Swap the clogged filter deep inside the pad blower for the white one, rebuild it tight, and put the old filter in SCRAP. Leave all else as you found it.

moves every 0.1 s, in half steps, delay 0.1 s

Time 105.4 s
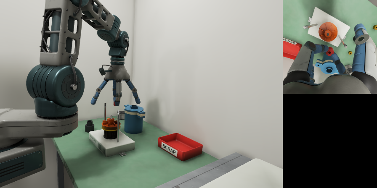C510 R477550454500600500475500597018t500481656i598500656m500518656r403500656e449458394

R539510602503508499500
R536522594501508498500e533538586
R526538572501506498500e527536568
R516550544
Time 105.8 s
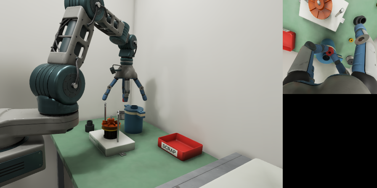C510 R484550473499600499480500598018t500481656i598500656m500518656r403500656e455465414

R508544521503502499500
R502530505t500507497i499500500m500489495
R501516498t500502499m500496498
R499508497t500499500i501500500m500501500
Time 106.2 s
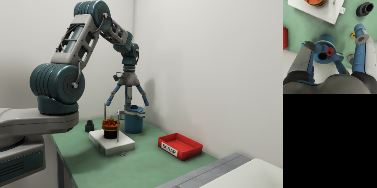C510 R487560482500600499482501598018t500481656i598500656m500518656r403500656e458469422

R500504500t500497500i501500500m500503500
Rt500495500m500505500
R500500500t500493501i512500493m500508501r487500493
Ri518500488r485500491
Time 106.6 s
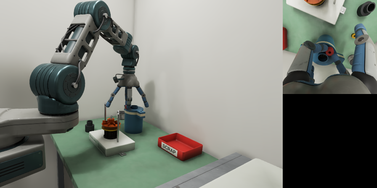C510 R487561482500600500482500598023t500478656i599500656m500520656r403500656e458469422

R500494500i518500488m500505501r485500491
R500486500i514500490r487500491
R500478500i509500493r487500490
R500474500t500499500i507500494m500501500
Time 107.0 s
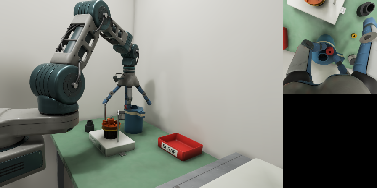C510 R487560482500600500482500598036t500472657i615500645m500527657r388500648e458469421

R500480500r494500494
hold
hold
Rr499500499
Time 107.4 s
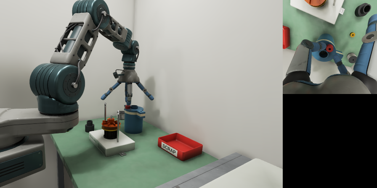C510 R487556482500600500482500598038t500471657i623500638m500528657r377500639e457468420

Rt500499501m500501501
Rt500491503i496500503m500510503r504500503
Rt500470506i487500510m500530506r513500510
Rt500450503i477500516m500551503r523500516
Rt500448498i474500516m500555498r526500516
Rt500463494m500540494
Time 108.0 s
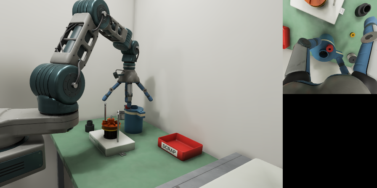C510 R487556482500600500482500598073t500453662i617500644m500545662r383500644e457468420

Rr511500505
Rm500508497
hold
R500498500t500506500i493500501m500495500r506500500
